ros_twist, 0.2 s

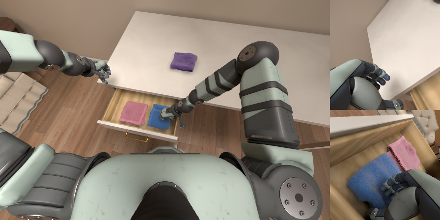R 356 -16 719, -2 -10 -100, 17 98 -10, 34, tips 13 16 105, 18 63 105, 3 63 106, -11 63 102. L 486 277 942, -1 0 -100, -100 0 1, 40, tips 13 -13 104, 18 -66 105, 4 -66 105, -10 -66 102. Base. Head 0 66. Camera 114 1 1396, 41 0 -91, 0 -100 0

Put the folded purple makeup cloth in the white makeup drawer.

right_twist: {linear: {x: 0.000, y: -0.001, z: 0.061}, angular: {x: 0.04, y: 0.01, z: 0.00}}
right_gripper: {position: 0.034}
right_thumb: {thumb_x: 0.000, thumb_y: 0.000, thumb_z: 0.000}
right_index: {index_x: 0.000, index_y: 0.000, index_z: 0.000}
right_middle: {middle_x: 0.000, middle_y: 0.000, middle_z: 0.000}
right_ring: {ring_x: 0.000, ring_y: 0.000, ring_z: 0.000}
left_twist: {linear: {x: 0.000, y: 0.000, z: 0.000}, angular: {x: 0.00, y: 0.00, z: 0.00}}
left_gripper: {position: 0.041}
left_thumb: {thumb_x: 0.000, thumb_y: 0.000, thumb_z: 0.000}
left_index: {index_x: 0.000, index_y: 0.000, index_z: 0.000}
left_middle: {middle_x: 0.000, middle_y: 0.000, middle_z: 0.000}
left_ring: {ring_x: 0.000, ring_y: 0.000, ring_z: 0.000}
cmd_vel: {linear: {x: 0.000, y: 0.000}, angular: {z: 0.00}}
head: {pan: 0.00, tilt: 0.00}
